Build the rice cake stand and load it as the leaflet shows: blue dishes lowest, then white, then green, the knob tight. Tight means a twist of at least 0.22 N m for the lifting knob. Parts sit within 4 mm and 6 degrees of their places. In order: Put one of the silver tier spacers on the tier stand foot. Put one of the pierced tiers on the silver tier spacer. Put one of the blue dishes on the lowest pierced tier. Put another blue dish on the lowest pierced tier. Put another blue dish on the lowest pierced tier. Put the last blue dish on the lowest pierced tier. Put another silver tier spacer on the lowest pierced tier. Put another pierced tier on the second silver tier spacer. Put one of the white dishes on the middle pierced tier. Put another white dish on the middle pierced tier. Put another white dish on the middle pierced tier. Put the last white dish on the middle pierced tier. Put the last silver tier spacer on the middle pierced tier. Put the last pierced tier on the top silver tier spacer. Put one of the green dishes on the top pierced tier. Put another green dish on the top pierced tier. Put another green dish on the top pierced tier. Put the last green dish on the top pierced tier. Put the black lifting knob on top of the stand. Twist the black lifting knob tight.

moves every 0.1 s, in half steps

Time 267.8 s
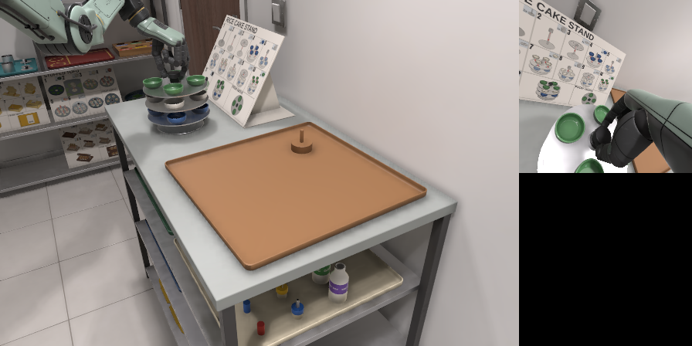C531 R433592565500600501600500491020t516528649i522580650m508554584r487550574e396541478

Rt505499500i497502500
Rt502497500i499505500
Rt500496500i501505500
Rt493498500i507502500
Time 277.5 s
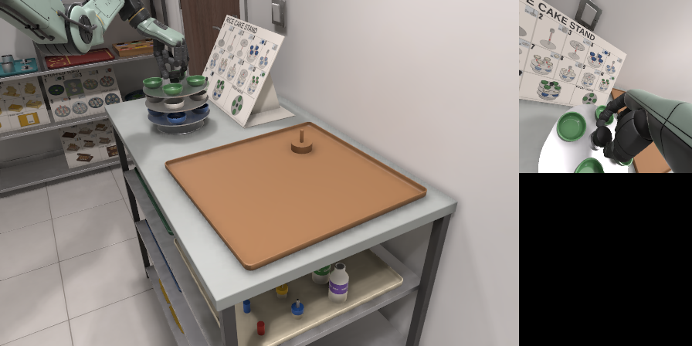C531 R433592565500600501600500491010t501536647i535575650m508554584r487550574e396541478

Rt507505500i498495498
Rt503500501i500501500
Rt500496501i502504500
Rt502494501i501505500
Rt506493500i496506500
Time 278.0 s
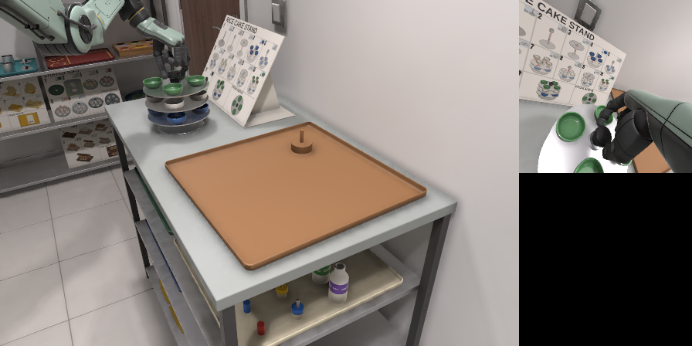C531 R433592565500600501600500491015t502532648i537579650m508554584r487550574e396541478

Rt512493500i490506500
Rt515494500i486505500
R500500500t499500500i501500500
Rt500501500i498501500m500499502r500500501
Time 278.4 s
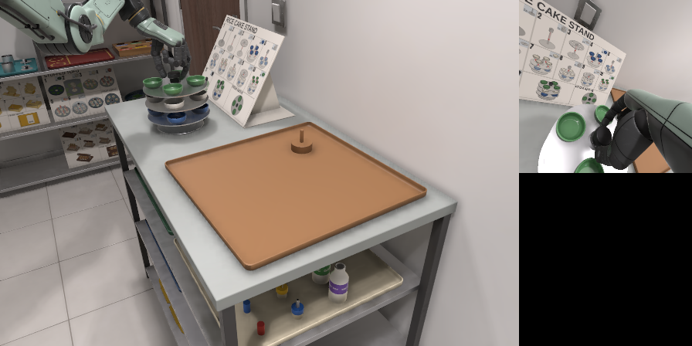C531 R433592565500600500600500491025t514525648i525585650m508554584r487550574e396541478

Rt505500500i496502500m500498505r500499505
hold
Rt507496500i495504500r500499504
R500498500t502494500i497506500
